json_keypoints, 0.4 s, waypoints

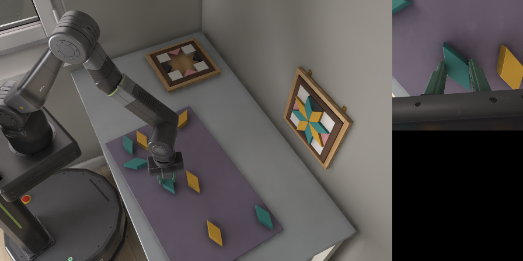R 309 -454 36, 0 0 -100, 85 -52 0, 34. Base. Camera -61 -997 1169, 41 44 -80, 73 -68 0
{"arm": {"points": [308.7, -454.0, 155.7, 285.7, -440.1, 35.7, 331.3, -468.1, 35.7]}, "base": [0.0, 0.0, 0.000]}

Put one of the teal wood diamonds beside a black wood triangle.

{"arm": {"points": [314.7, -449.0, 181.0, 296.0, -437.2, 61.1, 333.0, -460.9, 61.0]}}
